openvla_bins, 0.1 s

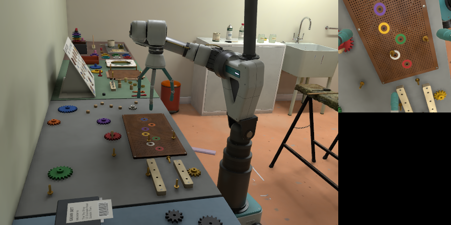R -65 -51 1305, -6 93 37, 82 26 -51, 151, tips 0 -82 200, 71 41 200, -71 41 200. Base. Camera 625, 6 -93 -37

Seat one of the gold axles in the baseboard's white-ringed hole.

128 135 127 128 128 128 192 128 131 128 126 127 128 130 127 128 128 128 128
